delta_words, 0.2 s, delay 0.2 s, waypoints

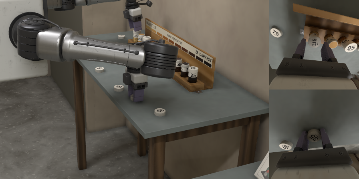R 13 684 1469, 0 100 0, 39 0 -92, 38. L 12 595 2103, 15 99 6, 39 0 -92, 48. Base. Camera 1518, 0 41 91, 100 -1 0

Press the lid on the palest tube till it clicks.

R near 1 tipaway 0 close 10 L right 7 down 3 away 3 tipnear 4 tipleft 8 B500500500
